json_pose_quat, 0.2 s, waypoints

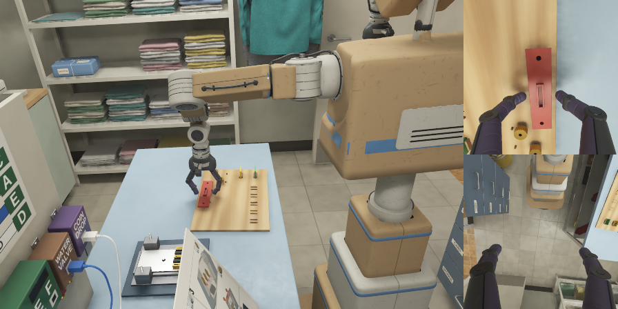R 343 -50 393, 0 0 -100, 0 100 0, 126, tips 0 -74 146, 0 74 147. L 235 553 32, 0 0 -100, 16 99 0, 48, tips 0 33 146, 0 -32 147. Base. Camera -816 527 780, 86 -6 -50, -10 -99 -5
{"right": {"position": [0.343, -0.050, 0.393], "rotation": [0.001, 0.000, -1.000, 0.001], "gripper": 0.126, "thumb": [0.000, -0.074, 0.146], "index": [0.000, 0.074, 0.147]}, "left": {"position": [0.235, 0.553, 0.032], "rotation": [0.000, -0.080, -0.997, -0.001], "gripper": 0.048, "thumb": [0.000, 0.033, 0.146], "index": [0.000, -0.032, 0.147]}, "base": [0.000, 0.000, 0.000]}

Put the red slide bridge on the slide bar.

{"left": {"position": [0.235, 0.554, 0.027], "rotation": [0.002, -0.080, -0.997, -0.001]}}
